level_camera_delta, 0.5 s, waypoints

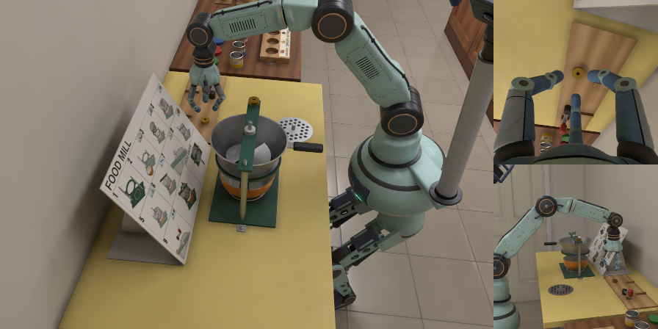R -100 787 1044, 1 100 0, -92 1 38, 44, tips 0 -30 146, 26 14 147, -26 15 147. Base. Camera 882, 3 71 70, 100 -4 0

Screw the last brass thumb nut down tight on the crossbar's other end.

R487519514501491501501t500500501i500500500m501500500 B500500500
